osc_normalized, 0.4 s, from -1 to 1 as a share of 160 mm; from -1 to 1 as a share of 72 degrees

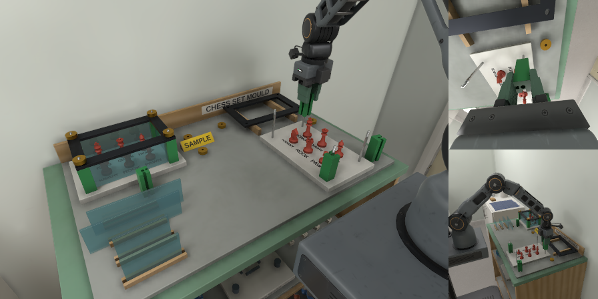R 541 -182 132, 1 0 -100, 0 -100 0, 25. Base. Camera 11 418 495, 70 -41 -58, -52 -85 -1

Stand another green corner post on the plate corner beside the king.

[0.002, 0.000, -0.227, 0.000, 0.000, 0.000, 1.00, 0.000, 0.000, 0.000]
